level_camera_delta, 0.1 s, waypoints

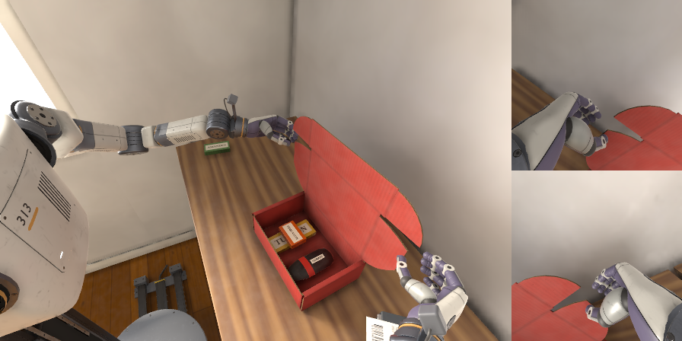R 276 490 245, -1 28 96, 100 0 1, 32, tips 15 23 124, 21 70 125, 4 71 126, -12 71 122, -27 73 109. L 78 491 645, 76 27 -58, -61 0 -79, 32, tips 15 -23 124, 21 -70 125, 4 -71 125, -12 -71 122, -28 -73 109. Camera 735, -4 69 72, 100 6 0

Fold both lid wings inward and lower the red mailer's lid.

R495500509500500500498t500501500i500498500m500497499r500497500l500498500 L504500491501502499498t500498500m500502500r500502500l500502500
